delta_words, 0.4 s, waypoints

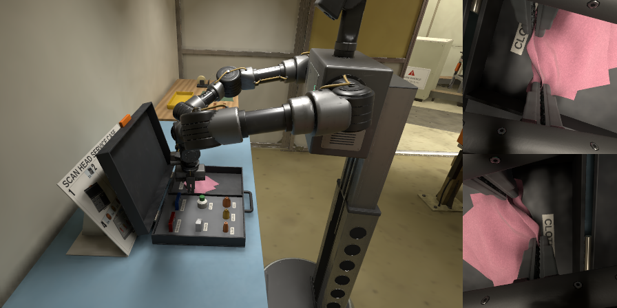R -175 667 997, 2 98 -18, -99 0 -15, 3. L -139 668 920, -3 99 17, 99 0 14, 3. Base. Camera 697, 2 47 88, 100 -3 0

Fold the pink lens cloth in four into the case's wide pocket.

R down 2 away 4 cw 4 open 23 L left 18 near 2 cw 4 open 2 B500500500
